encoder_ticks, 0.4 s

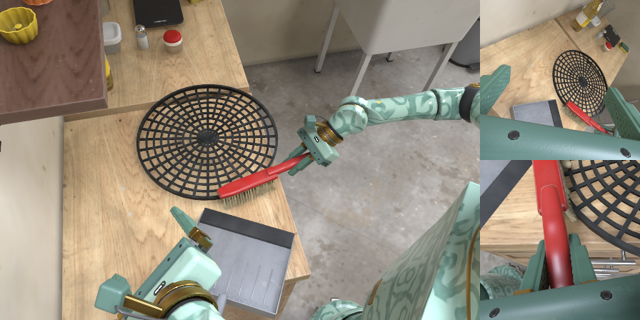R joints 22 59 -40 110 -115 47 -42, 451 -217 923, 41 61 -68, 83 -55 0, 22. L joints 76 66 -38 129 100 -86 -96, 480 235 1293, 76 -38 -53, -19 -91 38, 110. Torso joints 390. Camera 282 342 1817, 27 -47 -84, -85 -53 2
2303,2719,1596,3303,740,2583,1572,22,2911,2800,1616,3516,3181,1065,961,110,390

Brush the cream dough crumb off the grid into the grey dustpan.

2335,2719,1603,3278,765,2602,1549,0,2911,2800,1617,3516,3181,1066,961,110,390
